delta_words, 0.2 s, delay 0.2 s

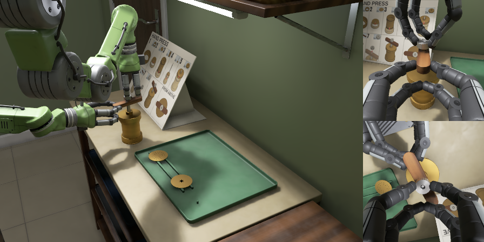R -187 507 1152, 0 100 0, -22 0 97, 18, tips 19 -17 146, 18 17 146, -18 6 142, -18 -5 142. L -244 552 1114, 77 20 61, 62 0 -78, 16, tips 18 15 146, 18 -16 146, -18 -6 142, -18 5 142. Base. Camera 683, -2 47 88, 100 3 0

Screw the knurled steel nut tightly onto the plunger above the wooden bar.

R left 2 down 2 near 13 cw 47 close 15t500516494i500478491m500490495r500510495 L right 0 close 15t500481491i501529486m500516492r500485492 B500500500
